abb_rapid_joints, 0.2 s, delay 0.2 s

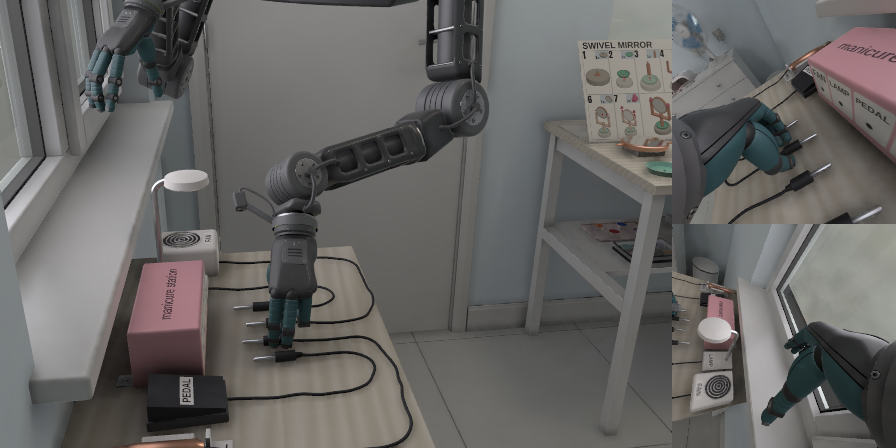R joints 11 19 -26 135 4 -103 33, 438 -140 295, 0 0 -100, 100 0 0, 96, tips 15 -12 123, 21 106 124, 4 106 125, -13 107 122. L joints 11 12 -25 81 -17 -63 67, 562 213 19, 7 -7 -100, -83 -56 -2, 22, tips 15 -28 124, 24 -65 125, 7 -65 125, -10 -40 66. Torso joints 457. Camera 1265 671 539, -82 -43 -39, -47 88 1
T_ROB_R: MoveAbsJ [11.4,19.1,-26.1,134.7,4.3,-103.3,32.6], vmax, fine, tool0;
T_ROB_R: g_MoveTo 96.0;
T_ROB_R: Set_thumb [14.9,-12.0,123.1];
T_ROB_R: Set_index [21.1,105.6,124.2];
T_ROB_R: Set_middle [3.9,106.3,125.3];
T_ROB_R: Set_ring [-12.5,106.7,121.6];
T_ROB_L: MoveAbsJ [10.8,11.6,-24.5,81.0,-17.0,-63.1,66.7], vmax, fine, tool0;
T_ROB_L: g_MoveTo 22.3;
T_ROB_L: Set_thumb [15.1,-27.9,124.1];
T_ROB_L: Set_index [23.6,-65.5,125.3];
T_ROB_L: Set_middle [6.5,-65.1,125.1];
T_ROB_L: Set_ring [-10.0,-40.1,66.4];
Set_torso [457.5];

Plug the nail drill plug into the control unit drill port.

T_ROB_R: MoveAbsJ [11.3,19.1,-26.1,134.7,4.4,-103.3,32.6], vmax, fine, tool0;
T_ROB_L: MoveAbsJ [10.7,11.4,-24.6,79.8,-17.5,-61.9,67.3], vmax, fine, tool0;
T_ROB_L: g_MoveTo 8.3;
T_ROB_L: Set_thumb [15.1,-34.4,124.1];
T_ROB_L: Set_index [23.6,-57.3,125.3];
T_ROB_L: Set_middle [6.5,-57.4,125.1];
T_ROB_L: Set_ring [-10.0,-40.1,66.5];
